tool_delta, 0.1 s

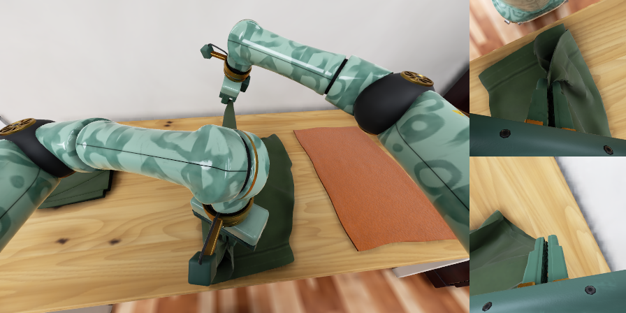R -31 265 522, -27 84 46, 19 -42 89, 4. L -8 344 116, 1 100 -2, -86 2 51, 4. Base. Head -6 46. Camera 1236, 0 72 70, 100 0 0

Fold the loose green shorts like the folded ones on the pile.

R468498515503497500496 L490487512499499515496 B500500500
